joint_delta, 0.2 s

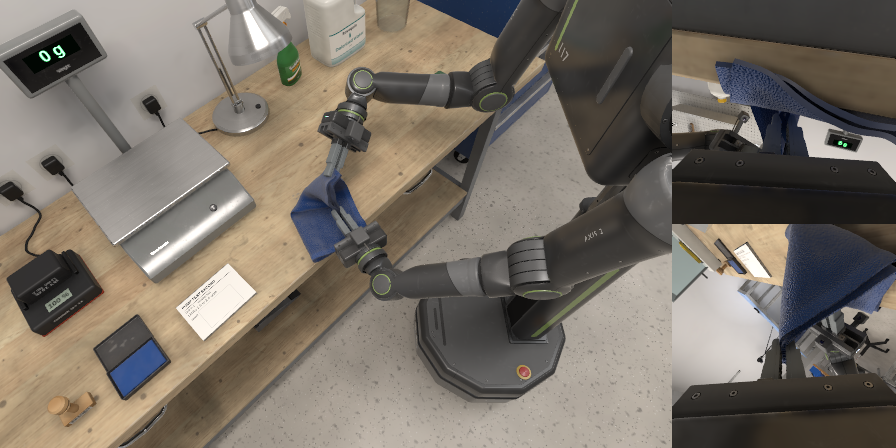R joints 10 6 89 69 -73 57, 521 -77 1045, 32 87 -37, -70 -5 -72, 5. L joints 9 -8 52 104 -56 56, 511 -32 946, 53 -85 1, 85 53 -4, 6. Torso joints 940. Camera 444 473 1743, 8 -51 -85, -100 -2 -8

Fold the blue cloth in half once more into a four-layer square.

R491495506496502499499 L510514512463483473501
